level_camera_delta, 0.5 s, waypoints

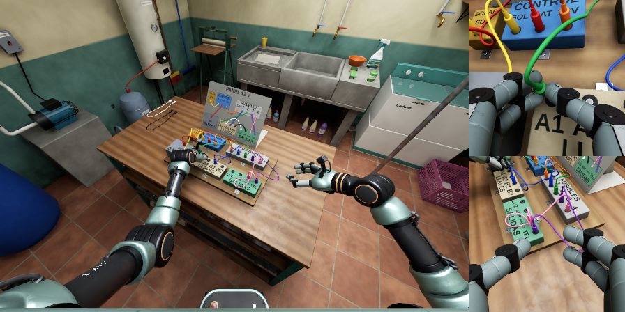R 220 505 369, -52 57 63, 77 0 64, 32, tips 0 -25 146, 12 24 147, -12 24 147. L -173 655 610, 12 67 74, 87 28 -40, 1, tips 0 6 143, 12 -13 147, -12 -11 147. Base. Head 0 48. Camera 747, 0 74 67, 100 0 0

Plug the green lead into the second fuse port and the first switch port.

R500501501500500500501t500500500i500500500m500500500 L501476496498500500499t500486493i500517493m500515494 B500500500
